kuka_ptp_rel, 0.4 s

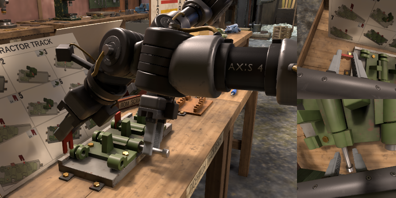R joints 36 14 -72 74 -46 -37 139, 454 -22 37, 15 33 -93, -37 -85 -36, 30. L joints 18 9 -29 83 -16 -51 26, 608 93 135, 61 -27 -74, -40 -92 0, 25. Torso joints 945. Base. Camera 427 618 380, 5 -94 -33, -100 -5 0

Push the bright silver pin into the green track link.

R: PTP_REL {A1 -2.98, A2 -0.20, A3 -0.64, A4 4.48, A5 1.12, A6 -4.38, A7 1.31}
L: PTP_REL {A1 0.13, A2 -0.07, A3 -0.01, A4 -0.29, A5 0.00, A6 0.08, A7 -0.03}
L: GRIP(10.1)
